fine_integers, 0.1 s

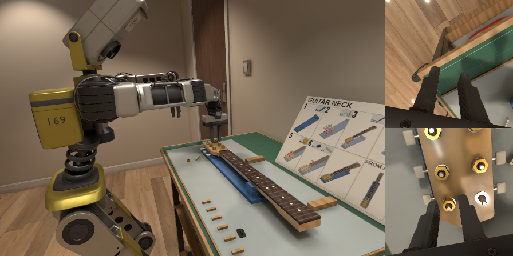R 530 73 75, 0 0 -100, -99 10 0, 25. L 438 346 164, 0 1 -100, 60 -80 0, 25. Base. Camera 39 -797 402, 38 89 -26, 91 -41 -8
53044,7291,7467,21060,-23302,28,2516,43759,34590,16411,-29768,-9921,-86,2489,0,0,0

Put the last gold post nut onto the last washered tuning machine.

52860,7212,8667,21055,-23305,26,2516,43767,34604,16390,-29767,-9921,-83,2489,-2,-7,-2
